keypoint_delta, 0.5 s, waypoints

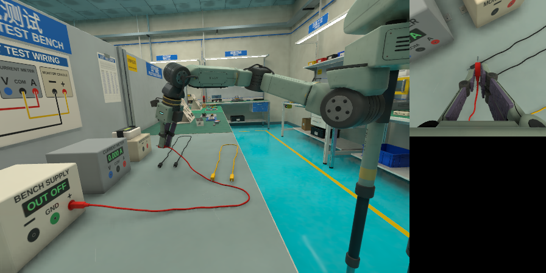R -160 168 678, -30 94 18, 50 -1 87, 11. Base. Camera 265, -1 22 98, 100 5 0

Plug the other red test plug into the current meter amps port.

R456530458502499477477500463 B499499500
